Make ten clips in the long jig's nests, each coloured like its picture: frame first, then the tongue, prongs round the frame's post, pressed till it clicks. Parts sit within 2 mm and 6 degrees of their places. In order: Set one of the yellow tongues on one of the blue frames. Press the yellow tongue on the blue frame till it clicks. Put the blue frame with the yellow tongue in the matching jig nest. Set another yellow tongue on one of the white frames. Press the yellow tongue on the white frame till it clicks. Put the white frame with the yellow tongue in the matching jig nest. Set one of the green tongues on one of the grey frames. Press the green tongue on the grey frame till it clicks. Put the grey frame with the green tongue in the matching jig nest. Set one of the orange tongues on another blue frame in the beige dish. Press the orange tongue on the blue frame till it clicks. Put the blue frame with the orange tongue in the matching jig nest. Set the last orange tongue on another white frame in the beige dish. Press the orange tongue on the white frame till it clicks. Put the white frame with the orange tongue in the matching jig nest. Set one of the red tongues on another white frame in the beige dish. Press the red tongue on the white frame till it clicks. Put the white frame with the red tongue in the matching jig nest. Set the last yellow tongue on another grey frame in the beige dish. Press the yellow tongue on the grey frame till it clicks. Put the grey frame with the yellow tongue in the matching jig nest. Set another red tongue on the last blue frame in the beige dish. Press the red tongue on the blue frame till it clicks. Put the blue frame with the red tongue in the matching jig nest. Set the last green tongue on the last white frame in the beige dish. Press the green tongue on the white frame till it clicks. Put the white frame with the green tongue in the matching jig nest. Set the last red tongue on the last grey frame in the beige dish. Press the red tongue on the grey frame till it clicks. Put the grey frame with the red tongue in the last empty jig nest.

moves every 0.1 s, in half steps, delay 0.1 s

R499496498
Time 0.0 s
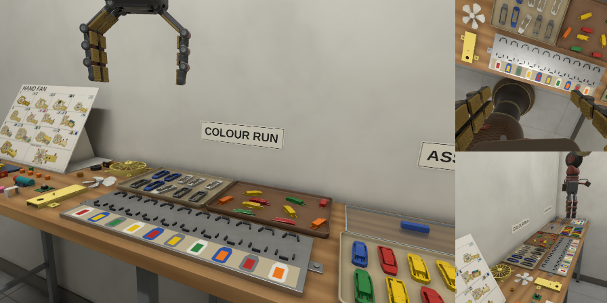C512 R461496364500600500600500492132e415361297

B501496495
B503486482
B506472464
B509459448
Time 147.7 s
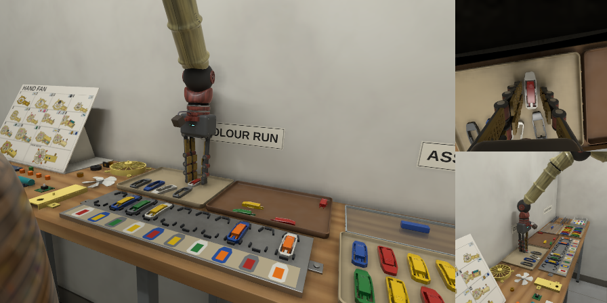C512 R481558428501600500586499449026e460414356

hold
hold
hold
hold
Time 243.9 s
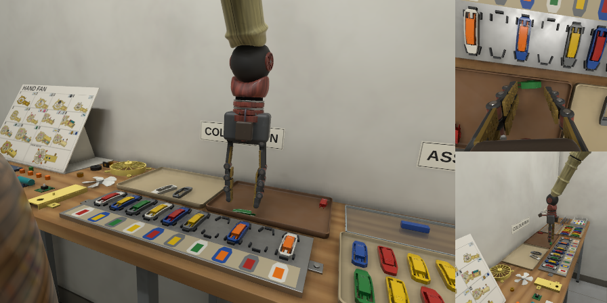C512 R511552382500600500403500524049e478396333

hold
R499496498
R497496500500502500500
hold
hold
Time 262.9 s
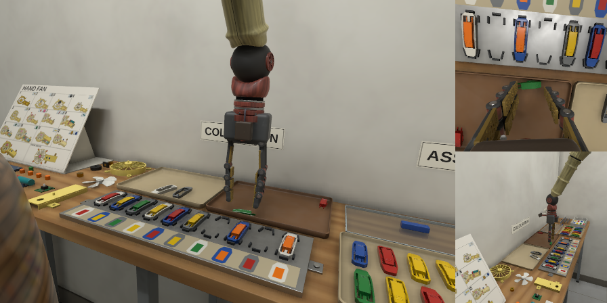C512 R511552382500600500404500529049e478397333

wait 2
R500496497502496499500
R500496497502494499500
R500496497500494500500
hold
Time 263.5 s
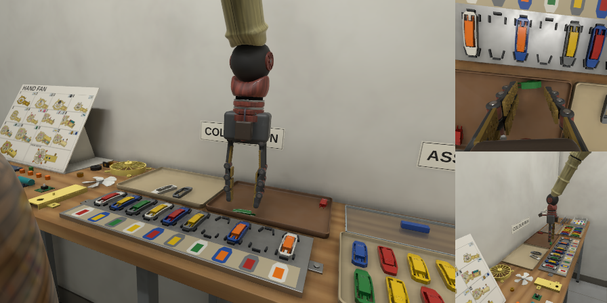C512 R511552382500600500404500526049e478396332

hold
hold
R499498498
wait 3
R499496498500498500500
R499496498500496500500
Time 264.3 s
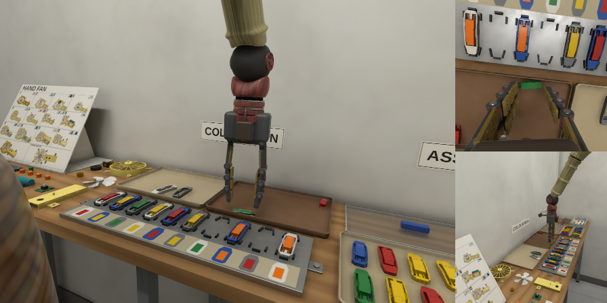C512 R511552382500600500403500525049e478396333

hold
hold
R500496497500504500500
R499496498500506500500
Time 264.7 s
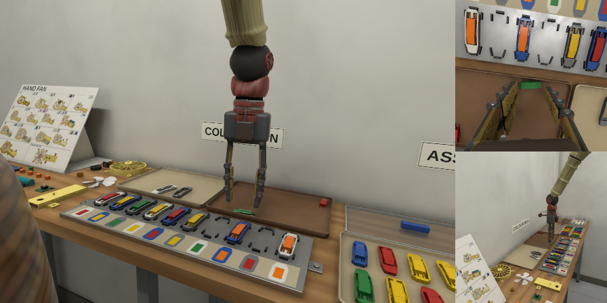C512 R511552382500600500403500524049e478396333

hold
R499498498
hold
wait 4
R499496498503498500500
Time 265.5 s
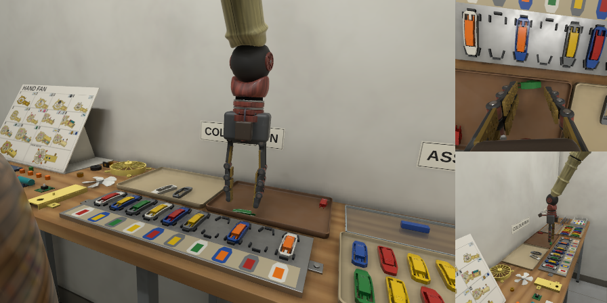C512 R511552382500600500404500526049e478396333

hold
R500496497
hold
hold
hold
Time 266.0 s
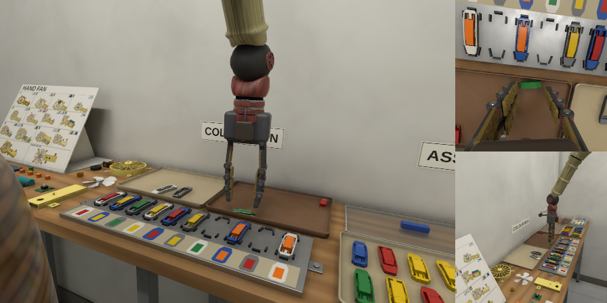C512 R511552382500600501403500525049e478396332

hold
R499498498500502500500
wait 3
R502496499500498500500
R502496499499496498500
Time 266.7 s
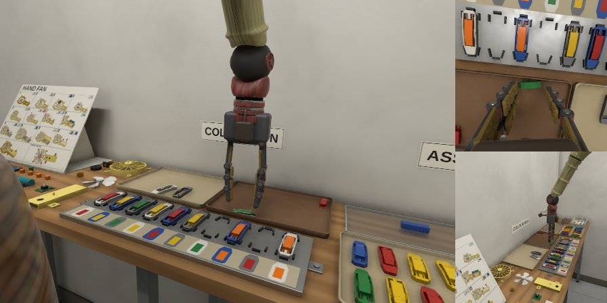C512 R511552382500600501403500526049e478396332

hold
R499496498500498500500
hold
hold
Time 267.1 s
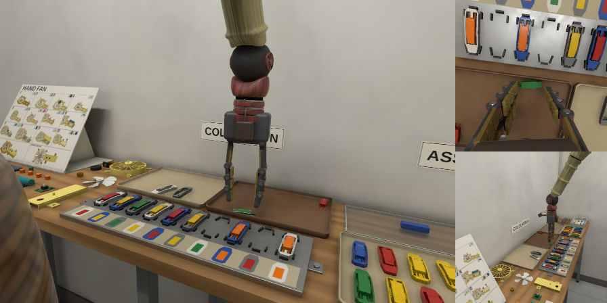C512 R511552382500600500403500524049e478396333

R498498497500506500500
R498498497500510500500
R498498497500508500500
R499496498
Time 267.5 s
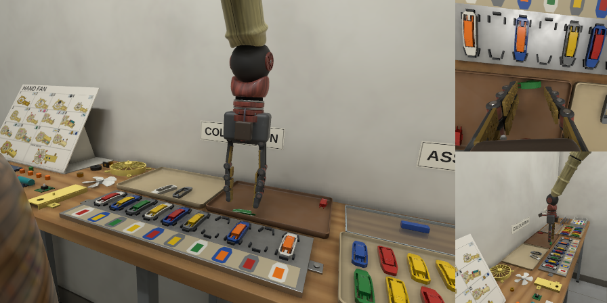C512 R511552382500600500404500529049e478396333

hold
hold
R500496497500496500500
R500498497500492500500
hold
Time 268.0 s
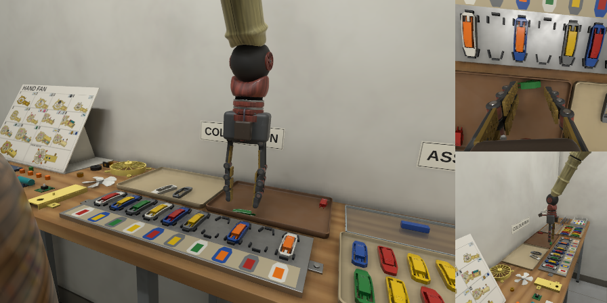C512 R511552382500600500404500527049e478396333

hold
hold
R499496498500496500500
hold
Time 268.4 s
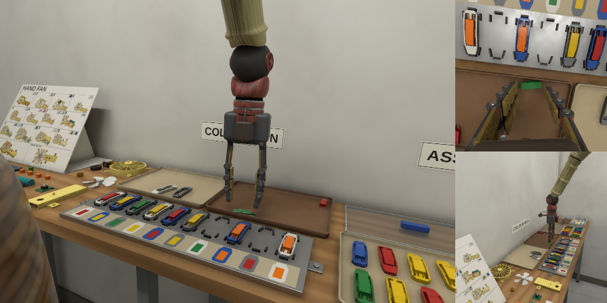C512 R511552382500600500403500525049e478396333

hold
hold
R502496499
hold
hold
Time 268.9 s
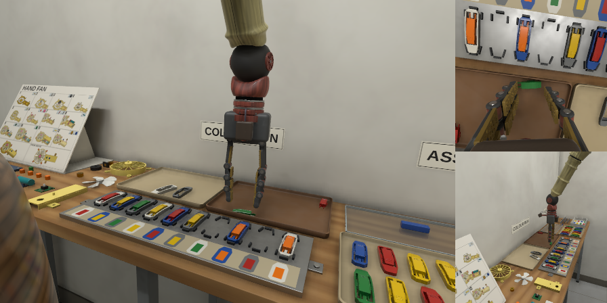C512 R511552382500600500403500524049e478396333

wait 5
R498496497
hold
hold
hold
R500498497501502502500
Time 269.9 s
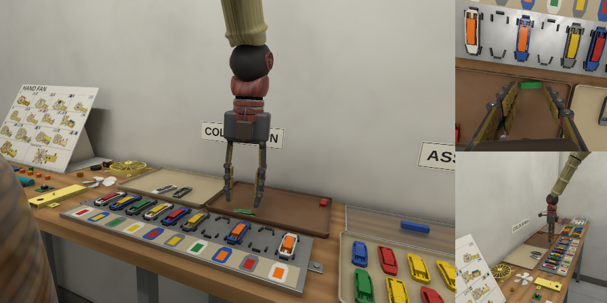C512 R511552382500600500403500524049e478396333

R502498499501504502500
R502498499500504500500
hold
hold
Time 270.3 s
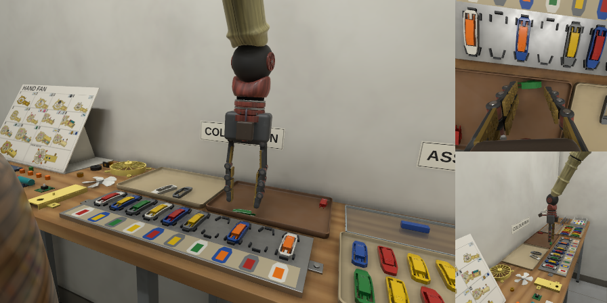C512 R511552382500600500403500526049e478397333

hold
R499496498500498500500
R499496498500496500500
R499496498500496500500
hold
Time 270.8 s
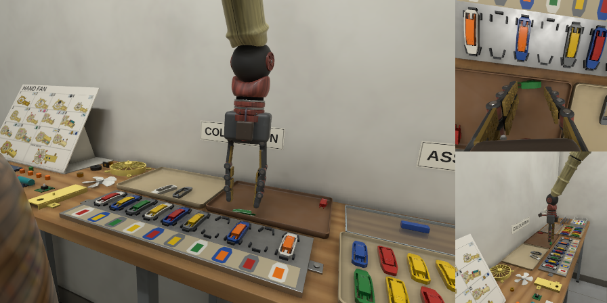C512 R511552382500600500403500524049e478396333

hold
hold
R500498497502502499500
hold
hold
